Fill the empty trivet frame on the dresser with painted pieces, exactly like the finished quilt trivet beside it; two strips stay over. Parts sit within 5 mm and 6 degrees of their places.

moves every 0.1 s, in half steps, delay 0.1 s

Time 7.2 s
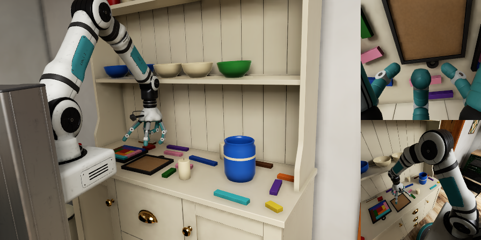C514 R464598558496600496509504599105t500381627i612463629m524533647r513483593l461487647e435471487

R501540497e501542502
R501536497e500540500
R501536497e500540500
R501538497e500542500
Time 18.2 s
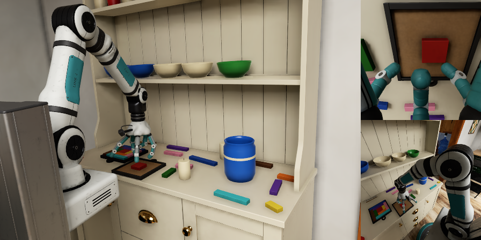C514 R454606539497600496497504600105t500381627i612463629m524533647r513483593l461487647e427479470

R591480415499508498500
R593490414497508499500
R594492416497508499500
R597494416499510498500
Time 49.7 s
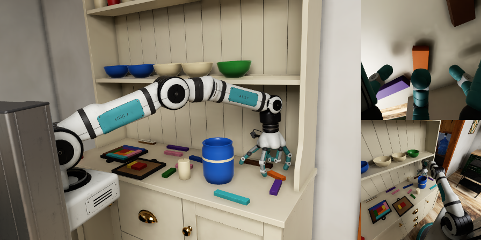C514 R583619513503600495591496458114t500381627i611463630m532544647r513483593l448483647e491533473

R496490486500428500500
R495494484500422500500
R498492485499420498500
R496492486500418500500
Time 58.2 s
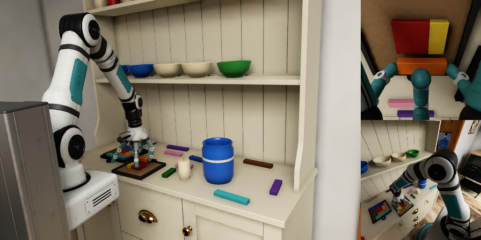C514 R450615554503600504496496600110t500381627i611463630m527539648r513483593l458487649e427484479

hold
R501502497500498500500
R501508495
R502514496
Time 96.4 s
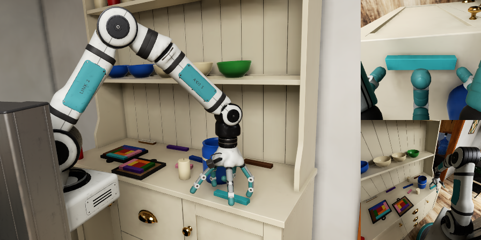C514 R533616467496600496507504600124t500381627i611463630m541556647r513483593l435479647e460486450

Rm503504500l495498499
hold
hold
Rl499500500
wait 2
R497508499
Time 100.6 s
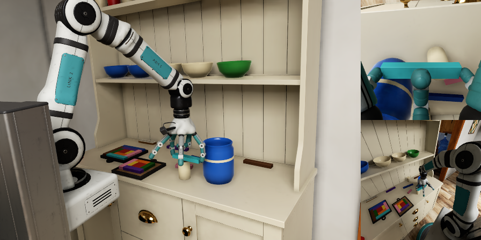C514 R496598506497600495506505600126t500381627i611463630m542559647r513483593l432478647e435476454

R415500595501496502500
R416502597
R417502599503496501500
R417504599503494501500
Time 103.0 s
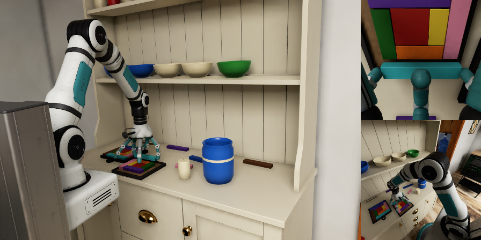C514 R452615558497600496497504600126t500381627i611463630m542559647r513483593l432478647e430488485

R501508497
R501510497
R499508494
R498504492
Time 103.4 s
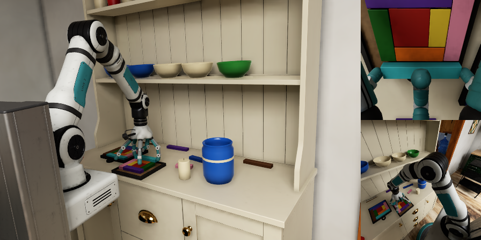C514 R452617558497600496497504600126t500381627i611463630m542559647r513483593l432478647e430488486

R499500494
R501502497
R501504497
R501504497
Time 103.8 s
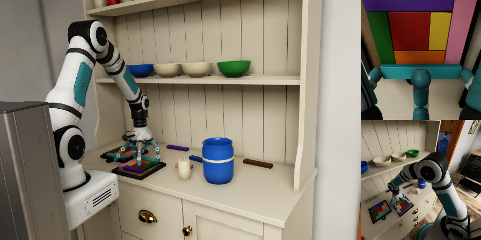C514 R452618557497600496497504600126t500381627i611463630m542559647r513483593l432478647e430488486

R501502497
hold
hold
hold
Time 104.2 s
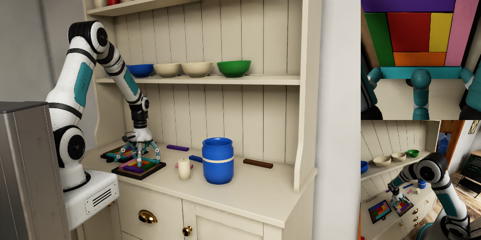C514 R451619557497600496497504600126t500381627i611463630m542559647r513483593l432478647e430489487

Rm504506500l492497500
Rm505507500l491497499
Rm505507499l489497498
Rl494498499
Rm501500500l499500500
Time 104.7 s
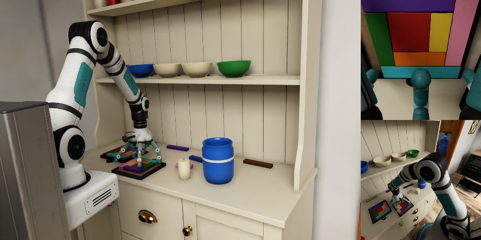C514 R451619557497600496497504600131t500381627i611463630m547565647r513483593l423475646e430489487

Rm500499500l502500501
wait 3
R501496495
R503494493
R505492492
R505492492502500499500
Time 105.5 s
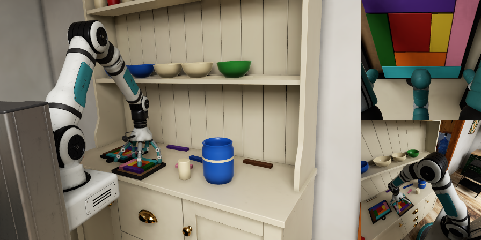C514 R452618557497600496497504600131t500381627i611463630m547565647r513483593l424475647e430488486

R504492491
R504490491
R505490490
R507488489503500501500
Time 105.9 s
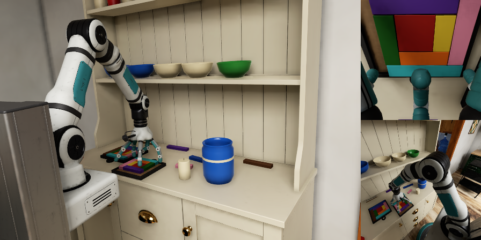C514 R452617555498600496497504600131t500381627i611463630m547565647r513483593l424475647e430487484

R509486488
R510484485503502498500
R513476476503502498500
R521466464505500497500
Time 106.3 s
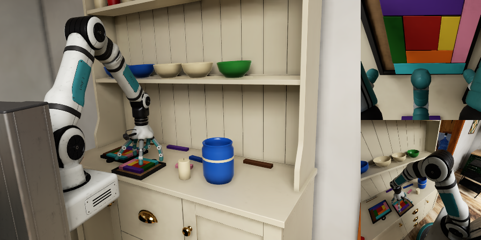C514 R454615553498600498497502600131t500381627i611463630m547565647r513483593l424475647e430485481

R535458442507500496500
R548452420509500495500
R559454404509500492500
R568464396507498491500
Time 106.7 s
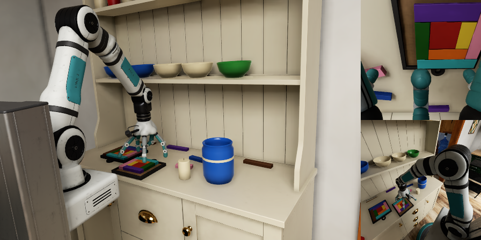C514 R461606542501600503497497600131t500381627i611463630m547565647r513483593l424475647e428479468

R575476395505496492500
R579484394503494493500
R584492396503492493500
R589498400502492496500
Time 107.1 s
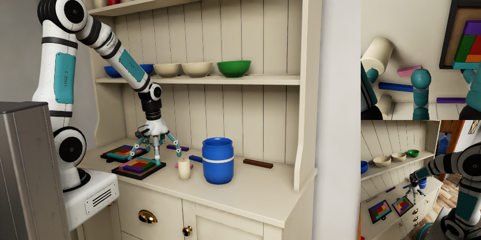C514 R476601521506599509494492599131t500381627i611463630m547565647r513483593l424475647e425474452

R592502405502490496500
R598506411502488496500
R604508417502486496500
R607510422503486498500
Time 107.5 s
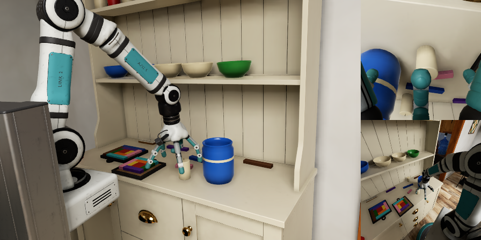C514 R496601501507599512486489598131t500381627i611463630m547565647r513483593l424475647e427474447

R611512429502484499500
R616514437502482499500
R621516449502482499500
R623518457503484501500
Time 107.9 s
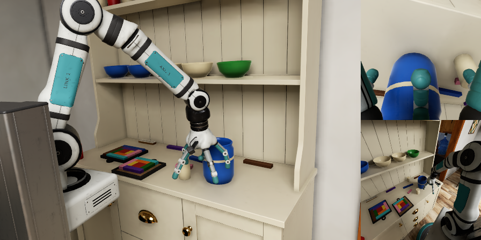C514 R519603486506599516474486596131t500381627i611463630m547565647r513483593l424475647e441477448

R625520472503486501500
R627520487502488503500
R626520511502492503500
R622522532502498503500
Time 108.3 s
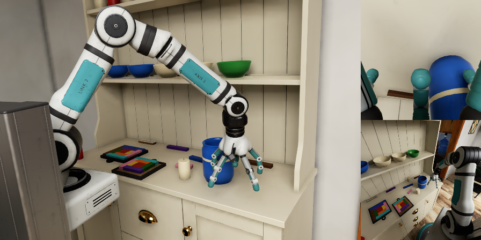C514 R545607480502598518464484592131t500381627i611463630m547565647r513483593l424475647e463488449

R611522557500506504500
R599522576500512504500
R582520593500516504500
R565518605499520503500
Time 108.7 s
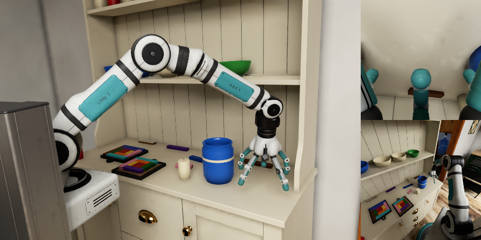C514 R570612490498598519468482593131t500381627i611463630m547565647r513483593l424475647e482506455

R548514616497526502500
R530512620494528501500
R504512619493528500500
R482510611489528497500
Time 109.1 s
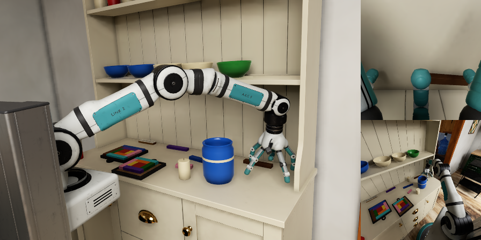C514 R581616514498599516485484598131t500381627i611463630m547565647r513483593l424475647e491527468

R466504588488524496500
R459502564488518496500
R465500539491512496500
R475500524493508497500
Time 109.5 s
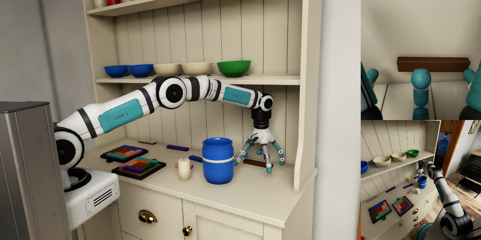C514 R576618533502600507502493600131t500381627i611463630m547565647r513483593l424475647e488534479

R487500510
R495498503
hold
hold
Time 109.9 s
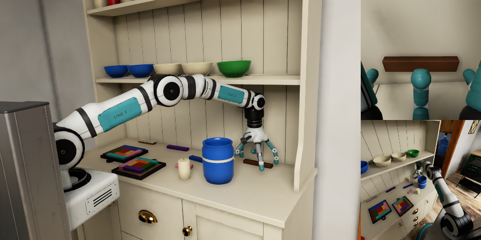C514 R573619536503600504505496600131t500381627i611463630m547565647r513483593l424475647e486533482

hold
hold
R496498498
R495498499
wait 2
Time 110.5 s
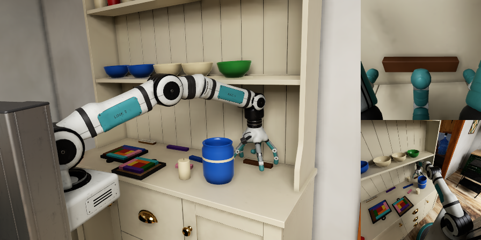C514 R573619536503600504505496600131t500381627i611463630m547565647r513483593l424475647e486532482

hold
R498502497
R498508497
R498510497
R496510498
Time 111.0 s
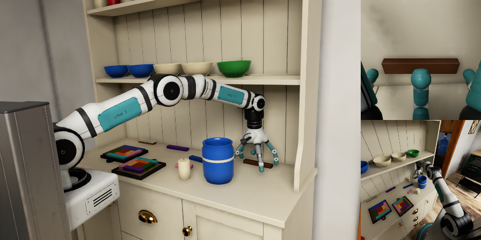C514 R573620536503600504505496600131t500381627i611463630m547565647r513483593l424475647e486532482

R496508498
hold
R499500498
hold
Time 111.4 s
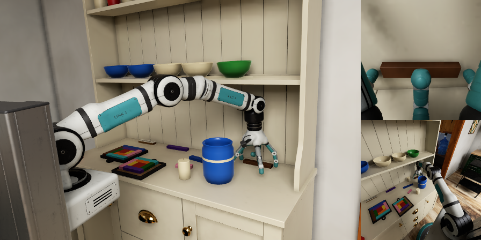C514 R572622536503600504505496600131t500381627i611463630m547565647r513483593l424475647e486533482

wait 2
Rm496494500l507503500
hold
Rm496494500l506502500
Rl503501500
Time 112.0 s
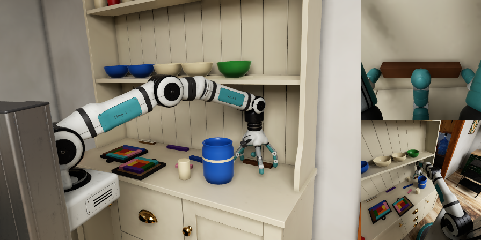C514 R573622536503600504505496600128t500381627i611463630m544561647r513483593l429477647e486533482

hold
Rm498498500l502501500
Rl504501500
Rm496497501l505502500
Rm496497501l506502500
Rm495496501l505503500
Rm494495501
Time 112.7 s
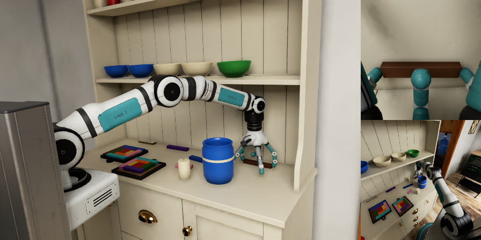C514 R573622536503600504505496600126t500381627i611463630m543559647r513483593l432477646e486533482

Rl504504501
hold
R502494499506496499500
R507488496513492499500
R517476485522488501500
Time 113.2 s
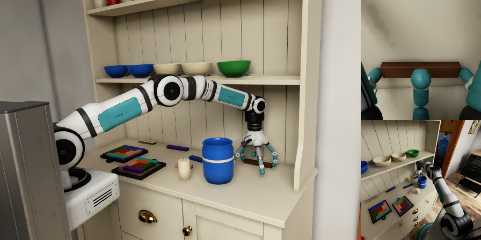C514 R573622536503600507503493600125t500381627i611463630m542558647r513483593l431478646e486532481

R527468472530484503500
R530458440534486503500
R523448414534492503500
R502444394530502503500
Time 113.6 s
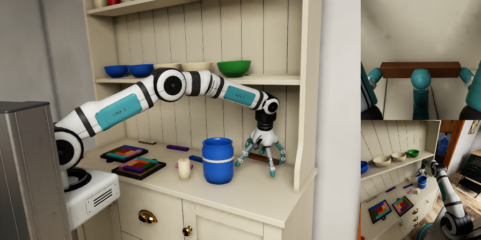C514 R579615528500596528494472596125t500381627i611463630m542558647r513483593l431478646e489527473

R482450387523510503500
R463454387515518502500
R449460391511522503500
R437466398505524501500
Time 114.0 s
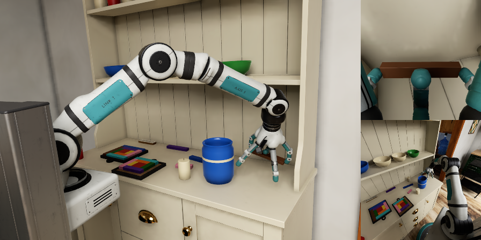C514 R574604505502590543503457590125t500381627i611463630m542558647r513483593l431478647e484509457

R428472403501526502500
R419476411498528501500
R410478419496530500500
R401482431491530501500
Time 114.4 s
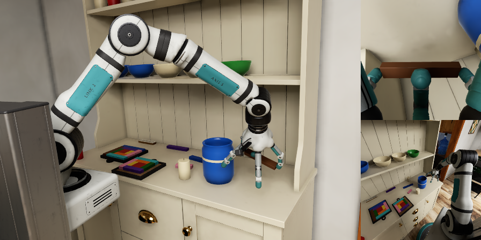C514 R559599485511590543521456587125t500381627i611463630m542558647r513483593l431478647e469492446

R393484443488532503500
R388488460486532504500
R384492478486530504500
R383496500484530505500
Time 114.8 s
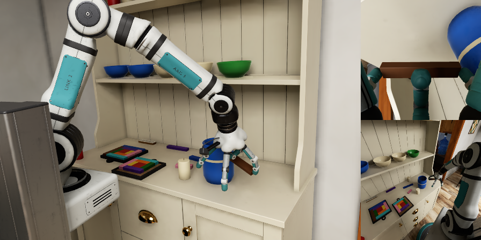C514 R537596474519593532542463583125t500381627i611463630m542558647r513483593l431478647e447479442

R385498518484530508500
R386502536484528508500
R391504547485526507500
R395506558486526508500
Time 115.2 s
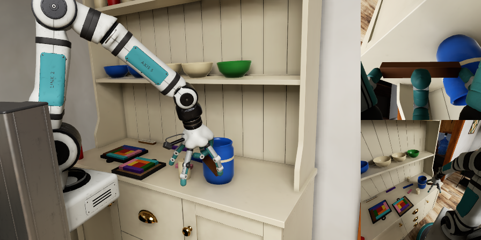C514 R513596478521596517560474576125t500381627i611463630m542558647r513483593l431478647e426473442

R399508565489528509500
R406510573489528509500
R409512578491528508500
R416512585492528510500
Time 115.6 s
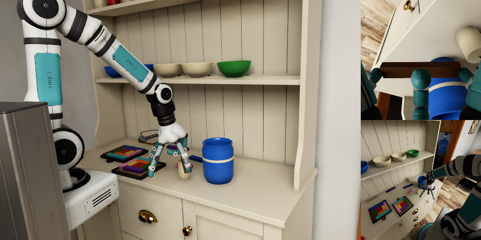C514 R492598492519598504575483564125t500381627i611463630m542558647r513483593l431478647e418473440

R418516589493530509500
R425520594496530509500
R429522596496532509500
R436526596499534510500
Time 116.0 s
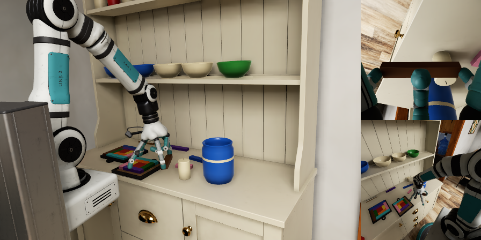C514 R475602510514599496588490547125t500381627i611463630m542558647r513483593l431478647e421473447

R443530599501534509500
R452534599504536507500
R460536594506536506500
R472536577509532507500
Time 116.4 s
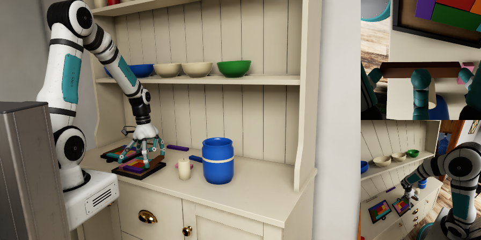C514 R463609531508599493597493523125t500381627i611463630m542558647r513483593l431478647e426477464

R483532561508526505500
R492522542507520503500
R497512525505512501500
R499504510
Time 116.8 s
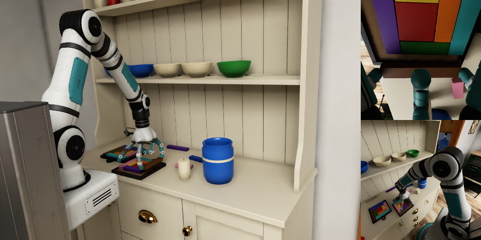C514 R459615543505600496600495505125t500381627i611463630m542558647r513483593l431478647e429482475

hold
hold
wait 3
R505500497
hold
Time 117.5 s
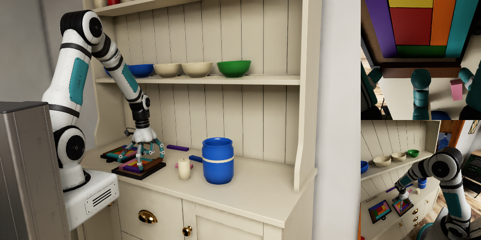C514 R459615544505600497600495504125t500381627i611463630m542558647r513483593l431478647e429483476

hold
hold
R500500500500502500500
R498502501
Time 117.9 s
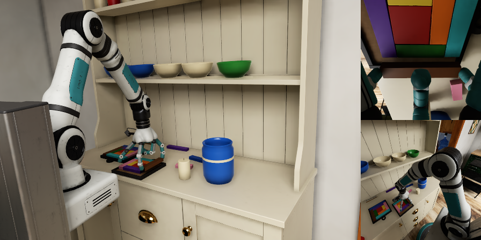C514 R460615544505600497600495504125t500381627i611463630m542558647r513483593l431478647e430483476

R498508501
R499510498
R499508498
R499502498
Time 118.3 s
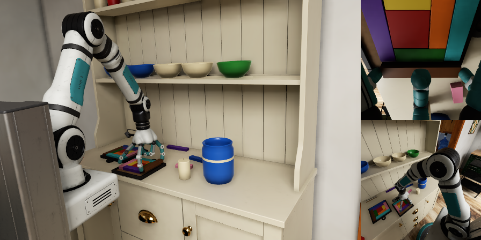C514 R459617544505600497600495503125t500381627i611463630m542558647r513483593l431478647e430483478

R497500499
R496498500
R497500499
R500504500
